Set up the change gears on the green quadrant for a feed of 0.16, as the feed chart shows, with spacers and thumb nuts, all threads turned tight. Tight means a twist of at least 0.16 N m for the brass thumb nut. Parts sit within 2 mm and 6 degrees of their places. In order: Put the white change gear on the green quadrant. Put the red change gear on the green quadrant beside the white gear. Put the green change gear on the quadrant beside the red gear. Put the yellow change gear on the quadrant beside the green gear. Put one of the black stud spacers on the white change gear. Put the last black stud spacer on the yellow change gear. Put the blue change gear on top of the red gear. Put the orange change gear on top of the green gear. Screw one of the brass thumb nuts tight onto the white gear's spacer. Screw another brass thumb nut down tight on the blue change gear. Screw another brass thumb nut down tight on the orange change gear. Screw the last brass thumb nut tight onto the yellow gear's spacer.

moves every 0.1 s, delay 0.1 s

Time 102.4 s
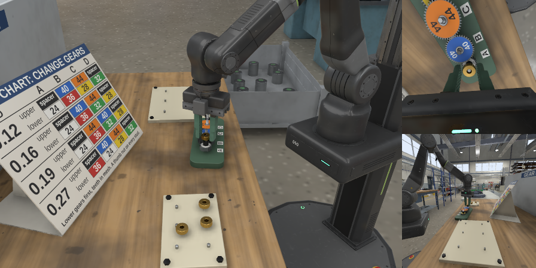C531 R504620445500600500598500480029e570499465

R501500501500443500500
R501499501500443501500
R501499500500442501500
R501499500500442500500
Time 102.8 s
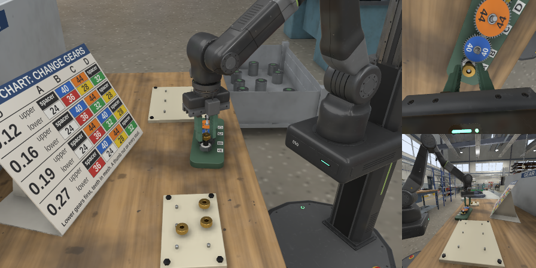C531 R504620446500600500578500562029e570499465

R500499500500446500487
R500499501500467500500
R501500501500489500500
hold
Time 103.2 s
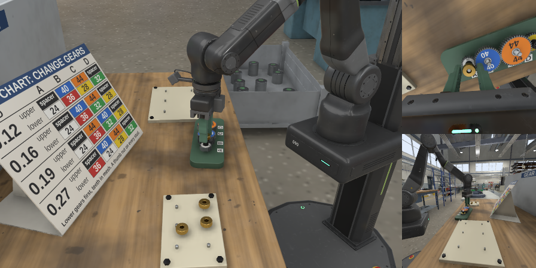C531 R504620445500600500527500596025e570499465

R501500500500500500500
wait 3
R501500501500524500500
R501500501500549500500
R501500500500557500500
